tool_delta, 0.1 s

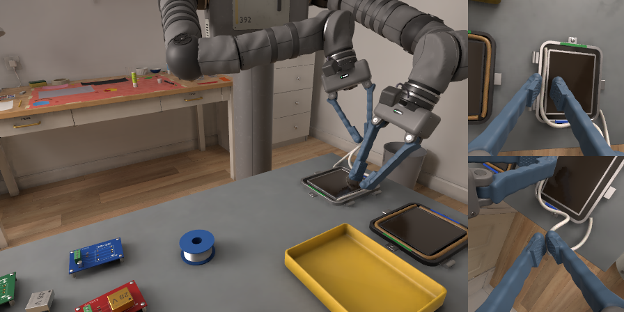R 284 255 642, 24 88 -40, -86 39 34, 2. L 246 298 525, -44 90 -5, -40 -14 91, 14. Camera 335, -1 42 91, 100 3 0

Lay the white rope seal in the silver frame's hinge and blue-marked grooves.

R500500500500500500498 L492505493498499486486
